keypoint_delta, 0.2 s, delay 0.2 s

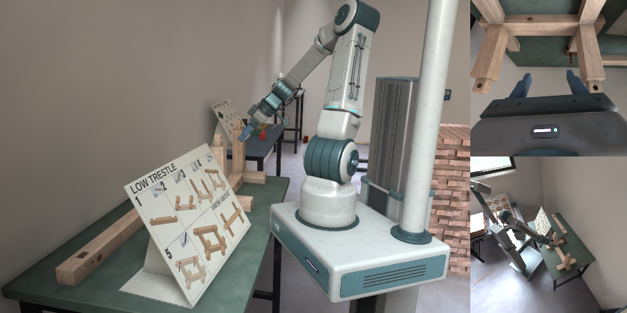R 30 281 1316, -62 76 19, -20 8 -98, 73. Base. Camera 526, 0 27 96, 100 0 0

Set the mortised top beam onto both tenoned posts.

R433427486505473535538534537 B500500500
